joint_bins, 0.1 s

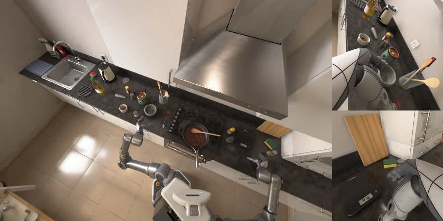R joints 54 56 -25 96 -131 75 -96, 742 -232 173, 35 51 -79, 82 -57 0, 104, tips 9 -10 133, 25 112 135, 7 113 135, -11 113 131. L joints -38 51 98 129 -110 94 -70, 243 640 299, 93 2 -37, 15 -93 32, 104, tips 9 10 133, 25 -112 135, 6 -113 135, -11 -113 131. Torso joints 695. Base. Camera 47 226 1338, 33 32 -89, 72 -69 2

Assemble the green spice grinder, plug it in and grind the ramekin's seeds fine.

129 129 126 118 126 128 123 255 128 128 128 128 128 128 128 128 128 128 128 128 128 127 128 128 128 128 128 255 128 128 128 128 128 128 128 128 128 128 128 128 129 128 128 128
